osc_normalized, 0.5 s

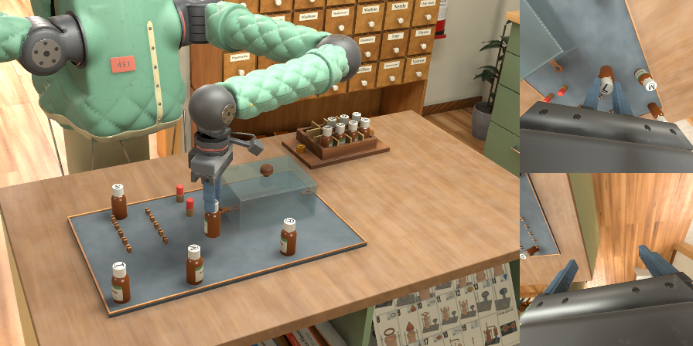R 598 -619 284, 0 0 -100, 0 -100 0, 110. L 802 -145 131, 1 0 -100, 63 -78 0, 22. Base. Camera 1794 -728 861, -71 50 -50, 56 83 4

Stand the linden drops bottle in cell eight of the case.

[-0.002, 0.001, 0.002, 0.000, 0.000, 0.000, -1.00, -0.223, 0.413, 0.431, 0.000, 0.000, 0.000, 1.00, 0.000, 0.000, 0.000]
